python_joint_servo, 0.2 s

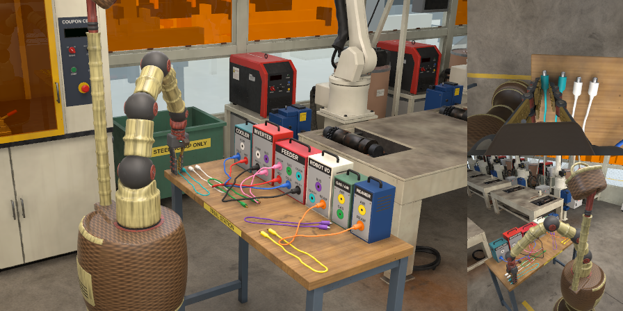R joints -50 21 27 88 5 41 -49, 409 477 22, -2 8 -100, 100 8 -1, 16. Torso joints 173. Base. Camera -619 -1742 958, 49 81 -34, 86 -51 1
arm.servo_j([-0.870, 0.367, 0.470, 1.539, 0.095, 0.716, -0.847])
arm.gripper.move(0.016)
torso.move(0.173)
base.move(0.000, 0.000, 0.000)

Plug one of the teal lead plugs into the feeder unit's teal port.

arm.servo_j([-0.870, 0.366, 0.469, 1.539, 0.095, 0.718, -0.847])
arm.gripper.move(0.000)
